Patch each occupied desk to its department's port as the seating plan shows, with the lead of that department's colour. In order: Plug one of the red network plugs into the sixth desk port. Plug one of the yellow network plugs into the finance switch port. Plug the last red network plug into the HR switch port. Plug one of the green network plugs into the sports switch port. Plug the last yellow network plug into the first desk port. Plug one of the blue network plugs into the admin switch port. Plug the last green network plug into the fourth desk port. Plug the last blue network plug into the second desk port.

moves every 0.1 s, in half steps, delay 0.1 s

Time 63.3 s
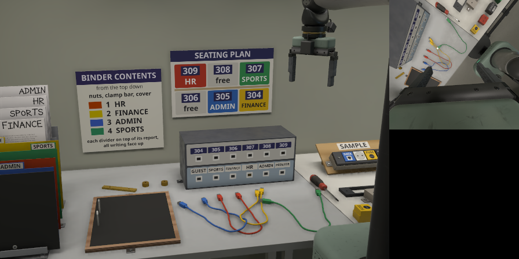C516 R587553543500600502573502432110e630498463

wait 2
R499502501500504500500
R497504503501508499500
R496506504504512499500
R494508505504518499500
R494510508504524499500
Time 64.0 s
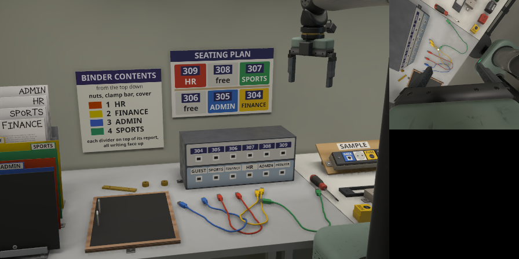C516 R586554544501600504569502428110e630498463

R492512512507528499500
R491514511507530499500
R488516511508534500500
R485518513511540501500
R484518515513544502500
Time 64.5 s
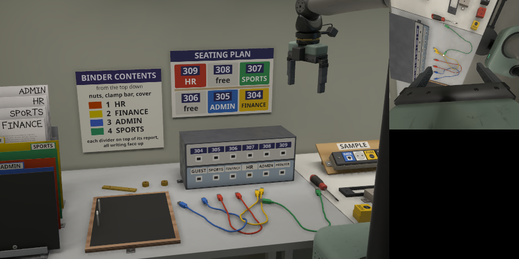C516 R583558547503600509547507412110e629498464

R481518515513544505500e501500510
R481518515514546506500e502500511
R480520513514548506500
R477520513515550508500
R474520513516552512500
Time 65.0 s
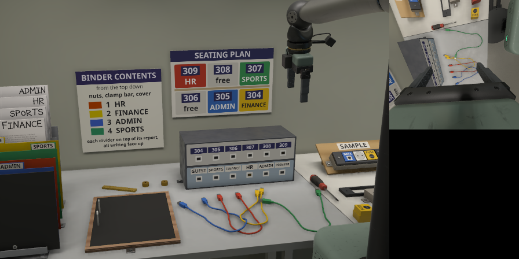C516 R578563551506598520504520402110e628498466

R473520511516550515500
R471520513516550515500
R470520511516550518500
R469520507516548521500
R467518505514546522500
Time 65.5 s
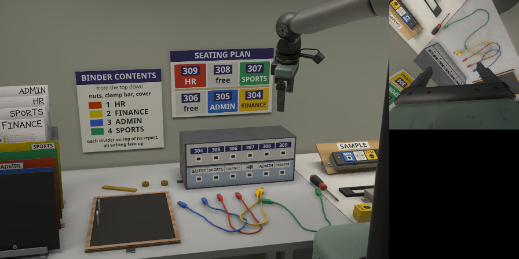C516 R570569554505594532455531416110e626498468

R467516505513544523500
R467518503513542523500
R467516500510538523500
R467514500509536524500
R470512500509532524500
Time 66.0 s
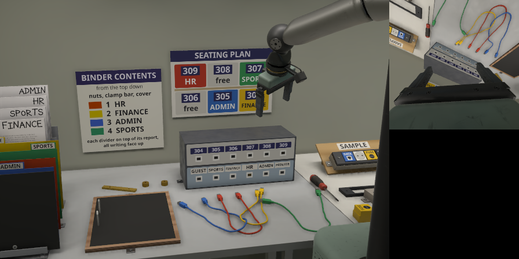C516 R561574555501590543419526447110e624498470

R473512497507530523500
R475512496505526520500
R476510495503522519500
R479508495503520516500
R483508496502516514500
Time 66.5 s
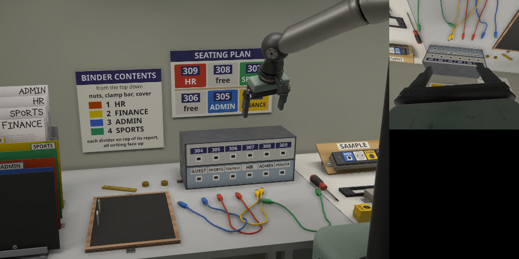C516 R554577554495587549404510472110e623498470

R485506498502512511500
R490504498502510509500
R493502498501506507500
hold
R500500500
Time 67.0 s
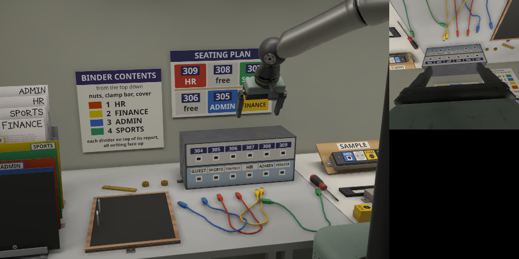C516 R550578554492586551401500484110e622498471

hold
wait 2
R500506500
R500516500e500516500
R500526500e500530500
R500536500e500538500
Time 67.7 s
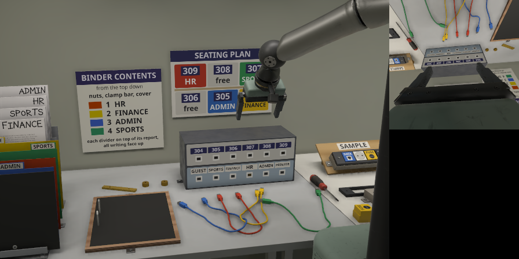C516 R550581554492586551401500484110e622499471

R500544500e499540501
R500552500e497542503
R500546500e499540501
R500540500e500540500
R500538500e500540500
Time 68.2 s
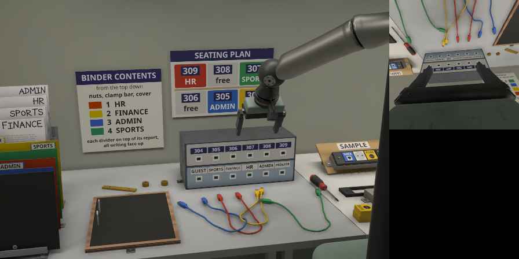C516 R550593554492586551401500484110e621510471

R500540500e500540500
R500536500e500540500
R500538500e500540500
R500540500e500540500
R500540500e499540501
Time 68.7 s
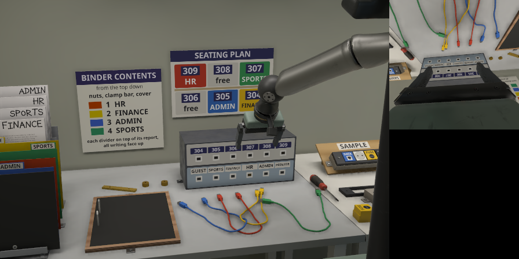C516 R550603554492586551401500484110e622522471

R500538500e500540500
R500540500e500540500
R499540499e500540500
R499538499e500540500
R500538500e500540500
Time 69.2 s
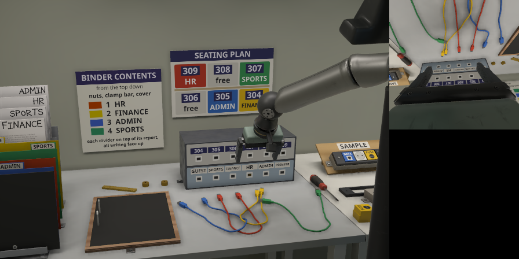C516 R550616554492586551401500484110e622533471

R500536500e500540500
R500530500e501540499
R500518500e503530497
hold
R500502500
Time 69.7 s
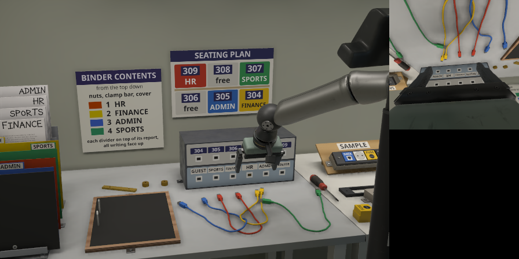C516 R550623554491586551401500484110e622543471

hold
hold
hold
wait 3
R498508507500500500460
R492520518500500500460
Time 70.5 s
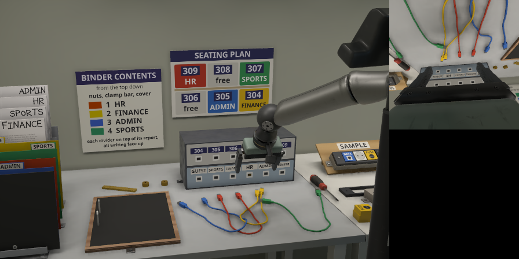C516 R550623554492586551401500484110e622543471

R486536535499500499460
R479550549497500500460
R477558558499500501460
R476562563500500500489
R476558557
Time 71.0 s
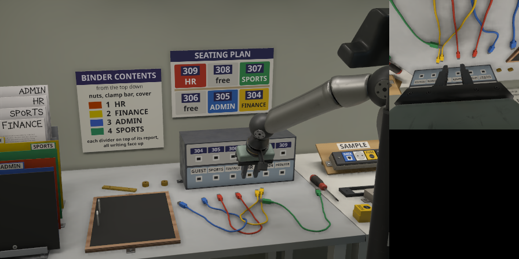C516 R546634564492586550401500484029e613546482

R478552550
R484538539500498500500
R489528529
R494516517
R495508507
